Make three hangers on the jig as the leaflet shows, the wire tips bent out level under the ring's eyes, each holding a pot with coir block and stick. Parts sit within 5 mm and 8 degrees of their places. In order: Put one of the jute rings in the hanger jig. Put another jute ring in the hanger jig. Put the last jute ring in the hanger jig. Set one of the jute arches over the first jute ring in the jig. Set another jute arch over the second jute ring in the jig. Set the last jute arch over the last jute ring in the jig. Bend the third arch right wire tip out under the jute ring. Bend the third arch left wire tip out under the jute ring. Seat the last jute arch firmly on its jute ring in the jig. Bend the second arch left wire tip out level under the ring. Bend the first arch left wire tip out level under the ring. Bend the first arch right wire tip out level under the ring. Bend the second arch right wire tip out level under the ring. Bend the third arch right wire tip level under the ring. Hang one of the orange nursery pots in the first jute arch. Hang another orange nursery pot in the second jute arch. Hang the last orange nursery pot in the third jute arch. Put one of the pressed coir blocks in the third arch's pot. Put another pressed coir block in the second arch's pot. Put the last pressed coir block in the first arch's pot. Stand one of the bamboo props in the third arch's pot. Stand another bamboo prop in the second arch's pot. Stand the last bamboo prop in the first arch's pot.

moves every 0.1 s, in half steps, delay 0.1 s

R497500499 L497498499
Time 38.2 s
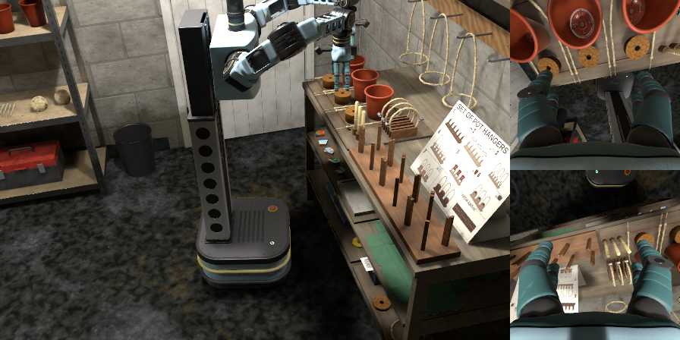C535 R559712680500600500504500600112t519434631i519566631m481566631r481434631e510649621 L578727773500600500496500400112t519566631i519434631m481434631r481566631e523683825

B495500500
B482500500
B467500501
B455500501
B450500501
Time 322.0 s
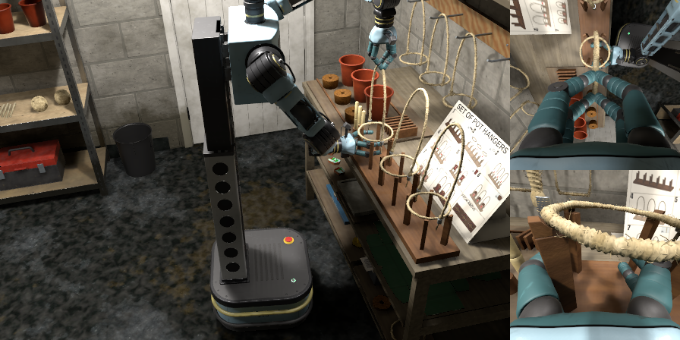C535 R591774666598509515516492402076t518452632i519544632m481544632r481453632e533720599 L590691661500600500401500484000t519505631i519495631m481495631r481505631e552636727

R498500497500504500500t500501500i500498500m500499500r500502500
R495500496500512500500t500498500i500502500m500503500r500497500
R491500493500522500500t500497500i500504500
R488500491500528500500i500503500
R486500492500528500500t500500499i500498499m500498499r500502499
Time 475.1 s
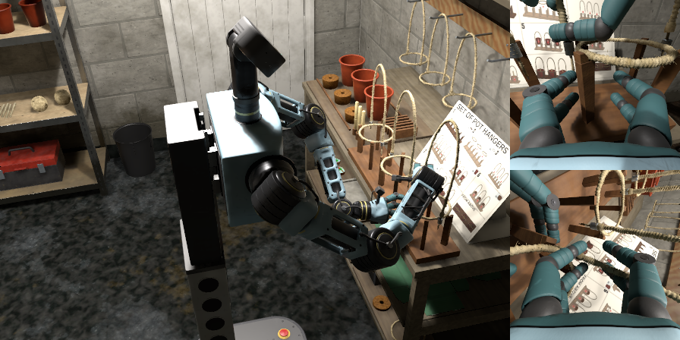C535 R609750575519559579514419557020t519482631i519518631m481518631r481481631e550719471 L601772564600509502502500400049t519533631i519467631m481467631r481533631e524715615

R497502502500492500500 L520500491
R497502502500492500500 L520502491
R496502500 L518502492
R496502500500494500500 L518500492
R496504498 L518500494
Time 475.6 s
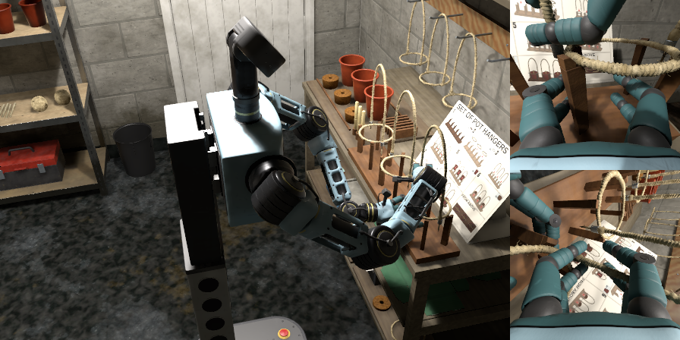C535 R608751575515559579511419558020t519482631i519518631m481518631r481481631e551718473 L606772562600509502502500400049t519533631i519467631m481467631r481533631e525716611

R496502498500494500500 L515500494
L511500496
R497500499
hold
hold
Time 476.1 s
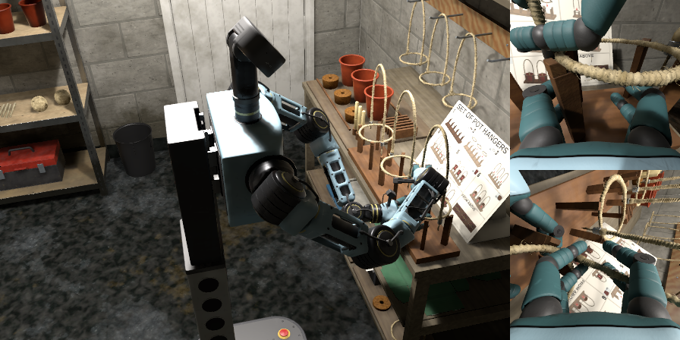C535 R608751575513559580509419558020t519482631i519518631m481518631r481481631e551718473 L608772561600509502502500400049t519533631i519467631m481467631r481533631e526716610

hold
R497502499 Lt500501500i500499500m500499500r500501500
R498504497 Lt500503500i500497500m500497500r500503500
R498508497 L500498500t500503500
R500508496 Lt500505500i500495500m500495500r500505500
R499510494 L502496499497498499500
R499510494 L502496499495496499500t500505500i500494500m500495500r500506500
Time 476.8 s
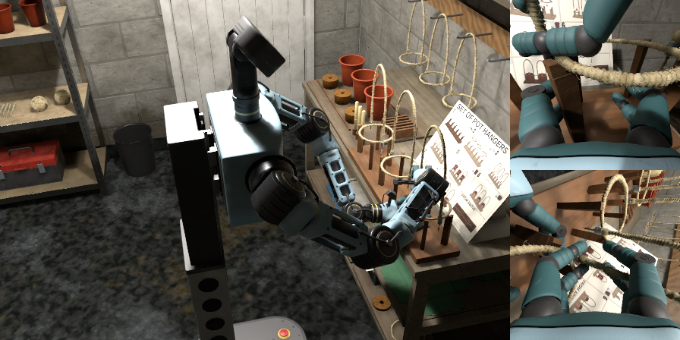C535 R608752575513559580509419558019t519483631i519518631m481518631r481483631e550718473 L608772561600509502502500400055t519536631i519465631m481464631r481536631e526716609

R499512494t500498501 L503494501495494499500i500493500r500504500
R498512497t500496501 L502494503495494499500t500505500i500490500m500495500r500505500
R498512497t500495502r500495501 L503492505495494499500i500489500
Rt500493502r500494501 L502492508493494500500t500505500i500485500m500495500r500505500
Rt500492502r500493501 L502492508i500484499m500496500
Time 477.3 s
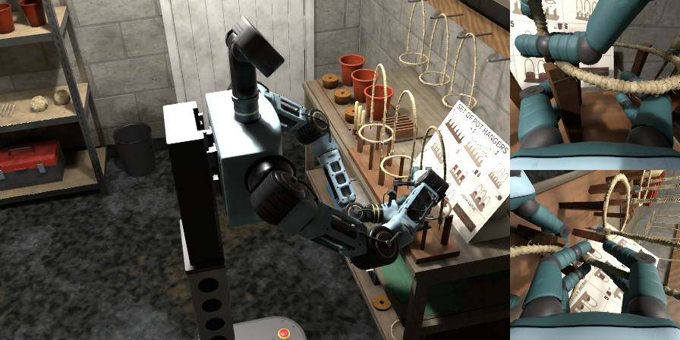C535 R608753574513559580509419558015t519487630i519518631m481518631r481486630e550719473 L609771560600508505505497400064t519543631i519463631m481458631r481542631e526717608

R499510498t500490503r500492502 L502494511496496500500t500504500i500480498m500495500r500505500
Rt500489503r500491502 L504494514498496501500t500503500i500478498m500496500r500504500
Rr500491502 L505494516501496502500t500504500i500475497m500495500r500505500
Rt500489502r500491502 L503494517503496501500t500504500i500472496r500504500
Rt500488502r500490502 L503494517504498500500t500504500i500470495m500496500r500504500
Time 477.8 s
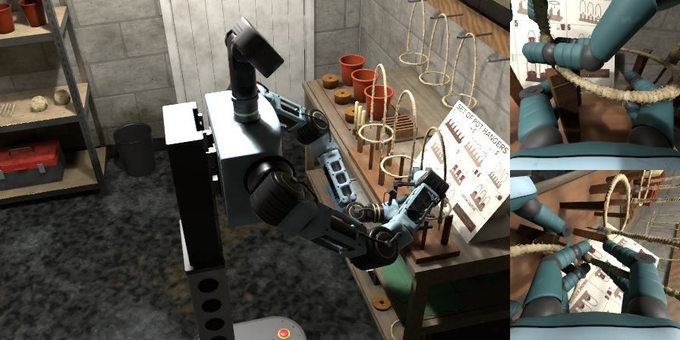C535 R608753574513559580510419558016t519486631i519518631m481518631r481484630e550719473 L609770561599509507508495400073t519549631i519460632m481451631r481549631e526716609

Rt500487502r500490503 L501494518509498499500i500469493
Rr500490503 L501494521512500500500i500468492
Rt500487502r500490503 L502494520513500502500i500469491
Rt500487502 L501494518513500502500i500469491
Rr500490502 L500492516513500502500i500470490
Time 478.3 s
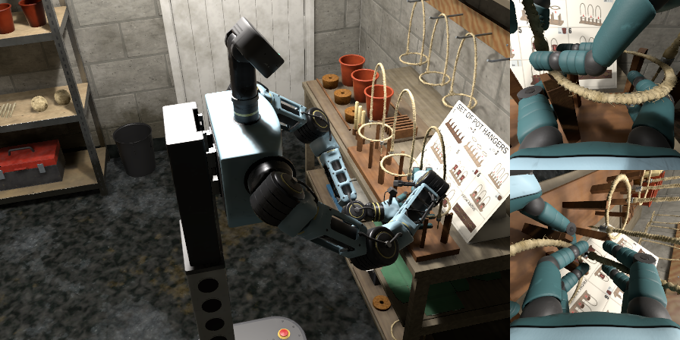C535 R608753574513559580510419558018t519484630i519518631m481518631r481483631e550719473 L609769561599509508508500400084t519552631i519452632m481448631r481552631e526716609

Rt500486503 L500492516513500499500i500471490
hold
Rt499485503 L501494513506498499500
Rr500489502 L501494513i500471489
Rt499484503
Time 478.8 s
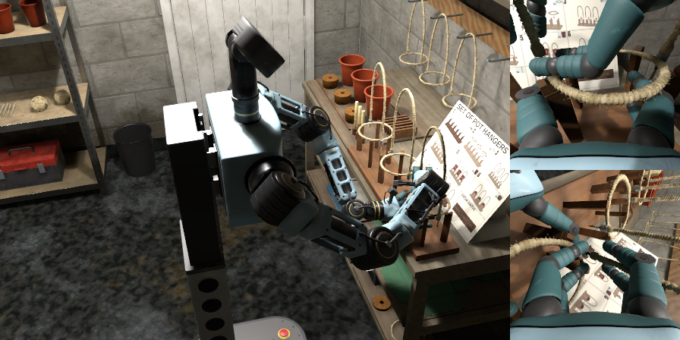C535 R608752574513558580510419558018t519484630i519518631m481518631r481483631e550719473 L609768562599509508507507401086t519552631i519449632m481448631r481552631e527715610

hold
Rt500483504r500489503
Li500470489
hold
Rt500483503r500489503
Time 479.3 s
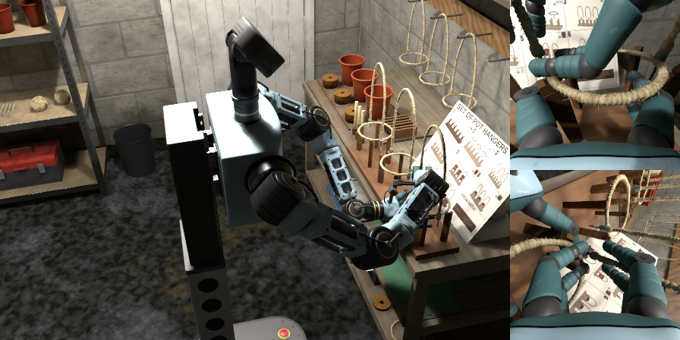C535 R608752575513558580510419557018t519483631i519518631m481518631r481482631e550719473 L609768562599509508507508401087t519552631i519449631m481448631r481552631e527715610

hold
Rt500482502 Li500470489
Rr500488502
hold
R498516497t500481503
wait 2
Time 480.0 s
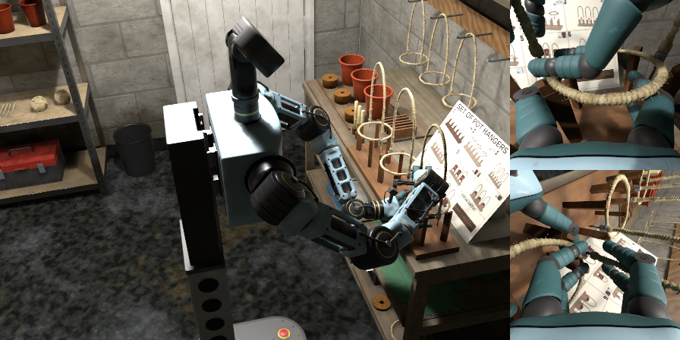C535 R608752575513558580510419557019t519483631i519518631m481518631r481482631e550719473 L609768562599509508507508401088t519552631i519448631m481448631r481552631e527715610

hold
Rt499481503r500488502 L501496509502498499500t500497500i500482495m500502500r500498500
R499516494497498499500t499480503 L498496508500500500500t500494501i500504501m500508501r500492501
R499514494 L497498506500502500500t500485500i500523500m500523500r500477500
L498500504500506500500t500483500i500528499m500527499r500473499
R499512494 L499500498500508500500t500474496i500539491m500538491r500463491
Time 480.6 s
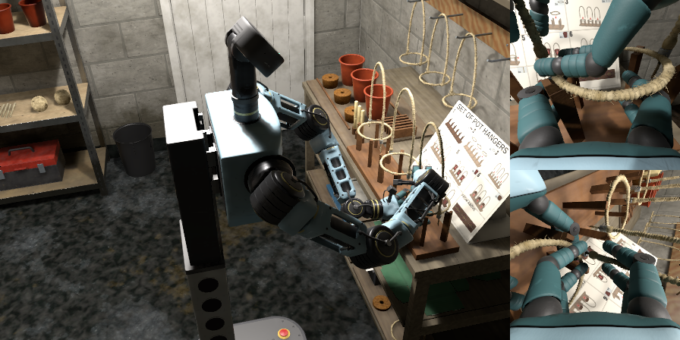C535 R608752575512558580510419558020t518482631i519518631m481518631r481481631e550719473 L609768564599508507506507400065t519542632i519460632m481462632r481538632e526714611

R500510493 Lt500482497i500528493m500526493r500474493
R499510491 L499504494498506501500t500494499i500511497m500509497r500491497
R499508491t501485501r500492501 L497504490498506501500t500505501i500494502m500493502r500510503
R499508491 L498504489498504501500t500516502i500477504m500477504r500527505
R499506491t501487501r500493501 L499504494t500506501i500486503m500486503r500516503
